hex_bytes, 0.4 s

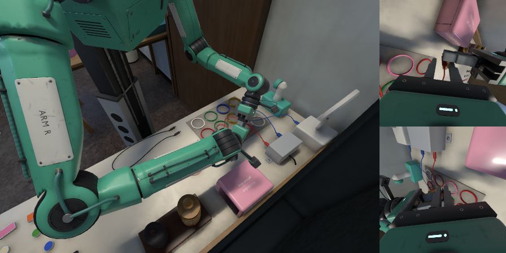R 172 564 382, 46 71 54, -44 71 -55, 7. L 158 567 405, -36 70 -62, -44 -71 -55, 32. Base. Camera 1479, -4 78 63, 100 5 0

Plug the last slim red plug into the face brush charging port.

800800800800800800FFF8047FF7FF800800800FB3800800800
